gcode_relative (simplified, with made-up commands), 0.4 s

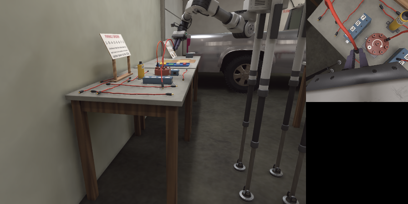R 677 -36 1037, 28 41 -87, 83 -56 1, 14. Base. Camera 450 1411 1102, 26 -92 -31, -96 -26 -3

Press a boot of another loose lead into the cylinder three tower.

G91 G1 X63.5 Y-15.2 Z-50.1 A7.0 B-5.0 C-16.4 S0.0
